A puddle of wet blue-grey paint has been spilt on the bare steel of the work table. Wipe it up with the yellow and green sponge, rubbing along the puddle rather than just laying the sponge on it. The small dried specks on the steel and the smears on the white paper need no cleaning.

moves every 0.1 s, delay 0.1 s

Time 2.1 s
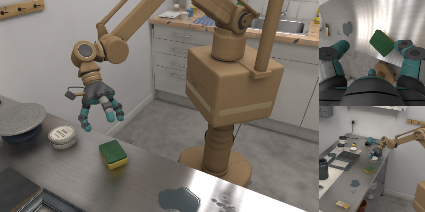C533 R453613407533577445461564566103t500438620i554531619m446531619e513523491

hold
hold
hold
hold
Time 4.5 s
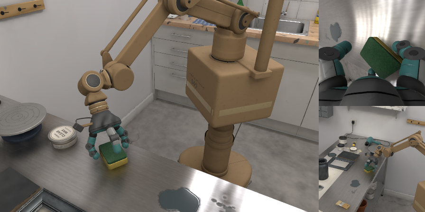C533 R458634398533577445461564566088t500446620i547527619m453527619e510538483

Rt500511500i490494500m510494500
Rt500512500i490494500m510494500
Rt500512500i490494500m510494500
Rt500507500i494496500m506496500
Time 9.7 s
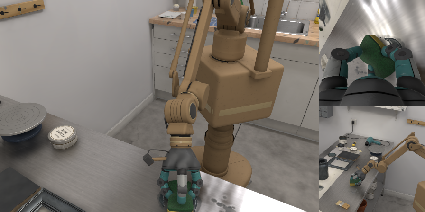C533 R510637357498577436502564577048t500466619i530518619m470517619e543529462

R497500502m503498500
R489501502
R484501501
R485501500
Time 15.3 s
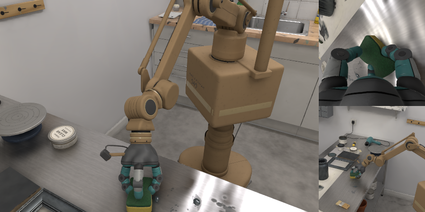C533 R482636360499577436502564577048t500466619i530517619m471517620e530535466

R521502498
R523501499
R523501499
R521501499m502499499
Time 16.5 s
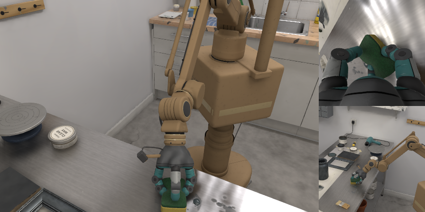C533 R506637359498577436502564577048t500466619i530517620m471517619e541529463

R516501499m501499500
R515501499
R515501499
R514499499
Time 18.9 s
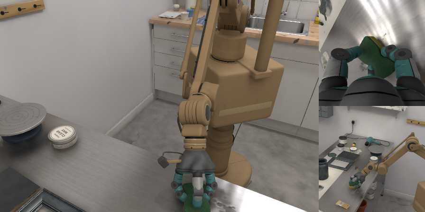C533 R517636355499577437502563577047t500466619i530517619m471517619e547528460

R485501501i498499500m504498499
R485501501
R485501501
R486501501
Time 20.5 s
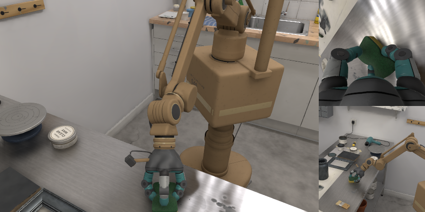C533 R498636356499577436502564577048t500466619i530517620m470517620e537533462

hold
hold
Ri496498499
hold
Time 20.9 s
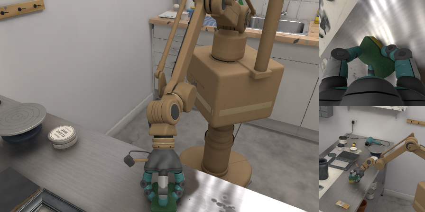C533 R497636356499577436502564577048t500466619i530517620m470517620e537533462

Rm503498498
R498496501500499501500
R497484502500496501500
R493476508499493500500
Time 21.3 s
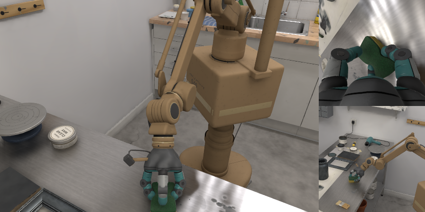C533 R497635356499577437501563577049t500466619i530517620m470518619e537532463

R485473517499491500500
R475478527500490500500
R468488534500489500500m505497499
R464496538500489499500
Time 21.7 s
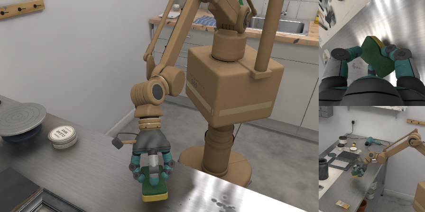C533 R489625364508577437490564576049t500466619i530517620m469518619e534525469

R462499539500489499500
R463500540500489500500
R463500540500489500500m505497498
R464501539500489500500
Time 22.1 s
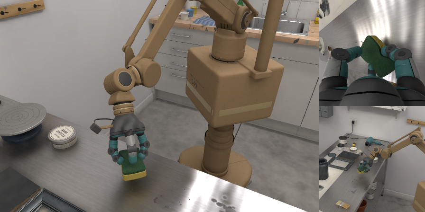C533 R473625382518577439477564574049t500466619i530517620m470517620e524525477

R466503536500489500500i496498498
R471507531501490500500
R480514521501491500500
R489518512500493500500
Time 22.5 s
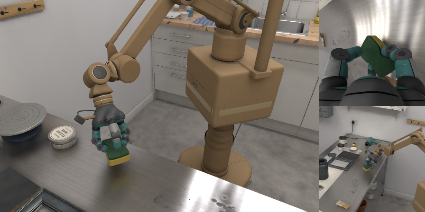C533 R460627396528577443466564569048t500466619i530517620m470517620e514529483

R495519506500494500500
R497515503500496500500
R499508501
Rm505497497
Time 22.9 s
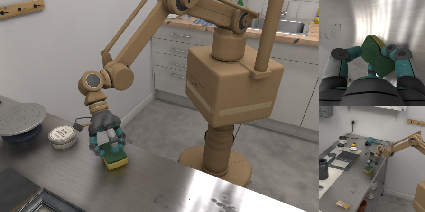C533 R457635399532577445461564566048t500466619i530517620m470517620e510538483

hold
hold
hold
R502489497500503500500m504498499
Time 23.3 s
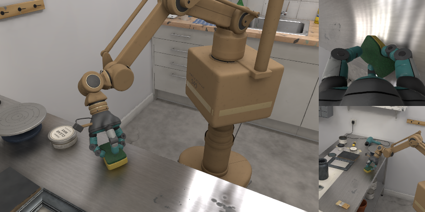C533 R457635399532577445461564566048t500466619i530517620m471517619e510538483

R505479492500507500500i495497498
R512479481500510500500
R518485470500512500500m504498499
R523492461500513500500
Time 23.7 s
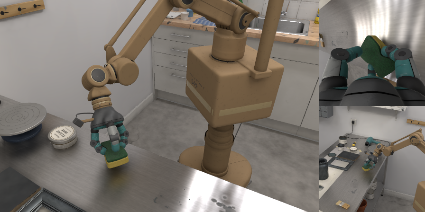C533 R461628393526577442469564570048t500466619i530517620m470517619e513532483

R525496457500514500500
R526499456500513500500
R526500456500513500500
R524502458499513500500
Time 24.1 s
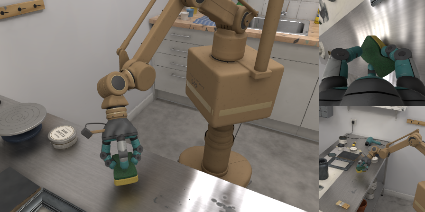C533 R471626374514577438483563576048t500466619i530517620m470517620e522530475

R522505462499513501500
R517512471500511501500
R512517481500509500500
R507520490500507500500
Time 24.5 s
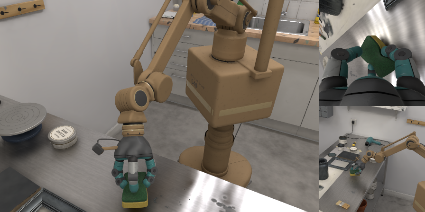C533 R480631358502577437498564577048t500466619i530517620m470517620e529535466

R504520496500505501500
R508512498
R513504500500501500500m504498498
R516502500
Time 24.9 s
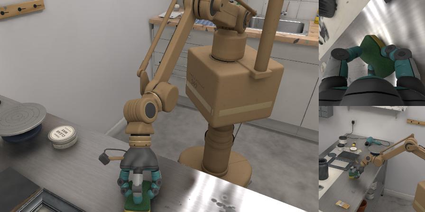C533 R483636357498577436501564577047t500466619i529517619m471517619e531537464

R516501499
R516501499i496498499
R515501500m502499499
R514501500
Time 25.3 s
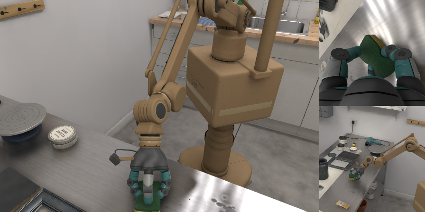C533 R490636357498577436501564577047t500466619i529517619m471517619e534535464

R515501500m502499500
R515501499m502499500
R514500499
R514501500i497498499
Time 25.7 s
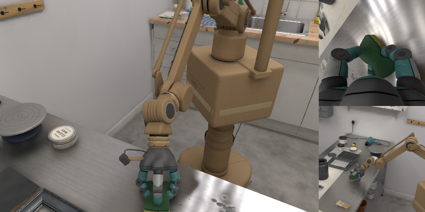C533 R495636357498577436501564577048t500466619i530517619m471517619e536533463

R514501500m502499499
R513501500
R513501500
R513501500
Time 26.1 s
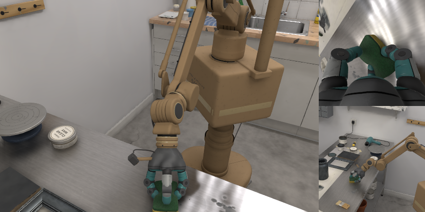C533 R500636357498577436501564577048t500466619i530517619m470517619e538532463

R513501500m502499500
R512501499
R512501499
R511501500
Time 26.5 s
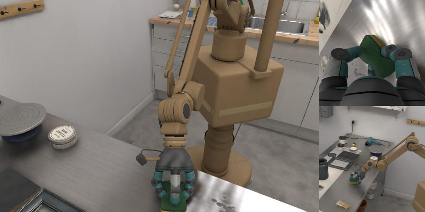C533 R506637357498577436502564577048t500466619i530517619m470518620e541530462

R511501500
R511501500
R511501499
R511500499m503498499
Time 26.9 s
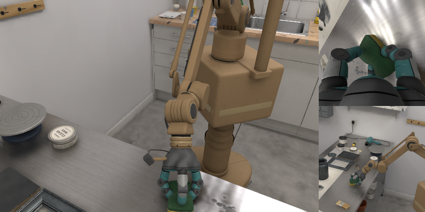C533 R510637357498577436501564577048t500466619i530517619m470518620e543529461

R510500500
R510501500i497498500
R509501500
R506501500
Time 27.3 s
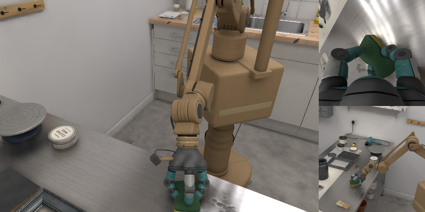C533 R514636357498577436502564577049t500466619i530517620m470517620e545528461

hold
hold
R499489501500497500500
R496478503500495500500i495497498
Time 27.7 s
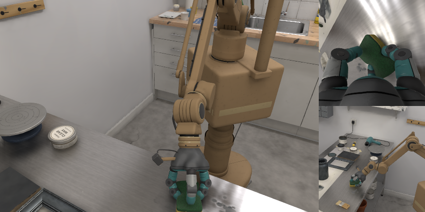C533 R515636356499577436501564577049t500466619i531518620m470517620e546528461

R486473511500493499500m504498499
R475475519499491499500
R464485526499490500500
R458494530500490500500i495497497m505497498
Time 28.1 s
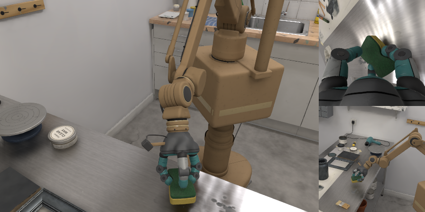C533 R507625362506577436492564577049t500466619i530518620m469518620e542521467

R456498532500491500500
R455499533500491500500
R455500533500491500500
R456500532500491500500
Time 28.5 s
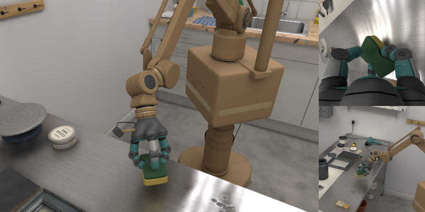C533 R485625378516577438480564574048t500466619i529517619m469518620e528521476

R456500532500491500500m506497497
R456500532501491500500
R458502530501491500500i496498499
R463505527500491500500
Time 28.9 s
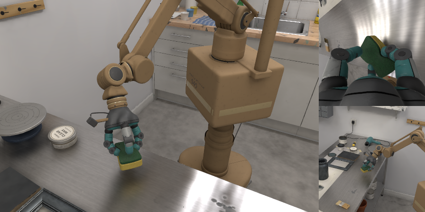C533 R466625392524577441470563571048t500466619i529517619m470517619e518526482

R473511521500492499500
R482516514500493500500
R490519506500494500500
R496518503500496500500
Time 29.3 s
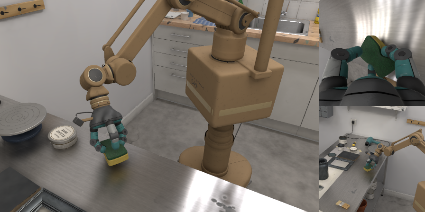C533 R458632398531577444462564567048t500466619i530517620m470517619e511535484

R499511501500498500500
Rm505497499
hold
hold
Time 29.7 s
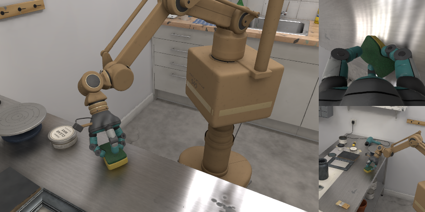C533 R457635399532577445461564566048t500466619i530517620m471517619e510538483

R500499500t500498500i497498498m503498498
R500498500t500494500i501501498m499501498
R500496500t500491500i505503499m494503499
R501495500t500489500i509505499m490506499
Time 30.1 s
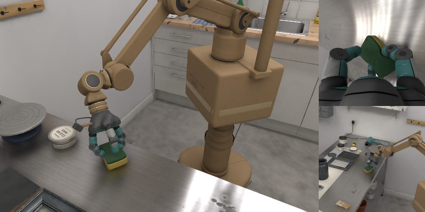C533 R457634399532577445461564566056t500461619i533519619m468519619e510538484

R500492501t500489500i512507499m488507499
R499487502t500488500i514508499m485508499
R498479505t500488500i516509498m484510498
R496471508t500488500i512507500m488507500
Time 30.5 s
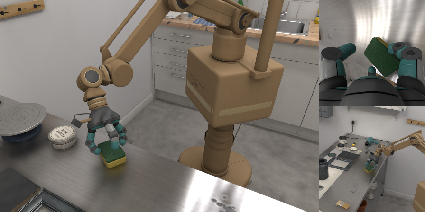C533 R457628400532577445461564566086t500448620i547527618m453527618e511533485

R493464513t500490500i508504501m493504501
R490461517t500494500i503502501
R488462521
R488466522
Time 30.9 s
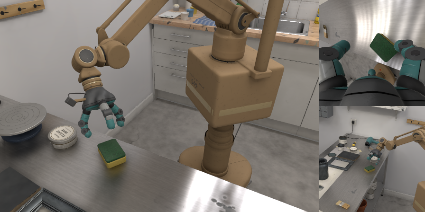C533 R453612407532577445461564566103t500438620i554531619m446531619e513523491

R489473520
R491482516
R495491509
hold
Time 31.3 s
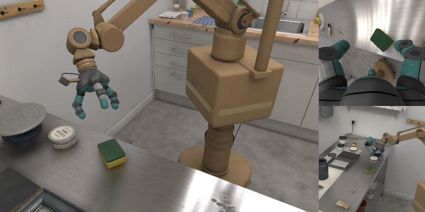C533 R449604413532577445461564566104t500438620i554531619m446531619e513519495

hold
hold
hold
hold
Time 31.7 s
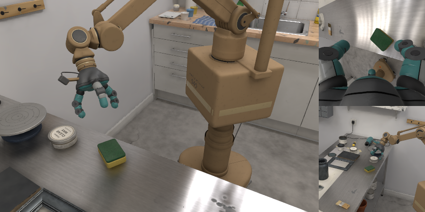C533 R449604413532577445461564566104t500438620i554531619m446531619e513518495

hold
hold
hold
hold
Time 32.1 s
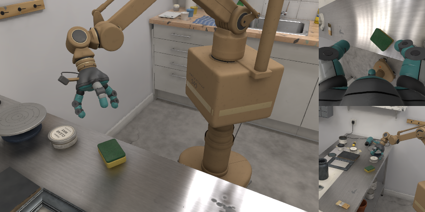C533 R449604413532577445461564566104t500438620i554531619m446531619e513518495

hold
hold
hold
hold
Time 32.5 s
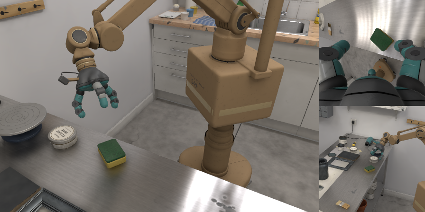C533 R449604413532577445461564566104t500438620i554531619m446531619e513518495

hold
hold
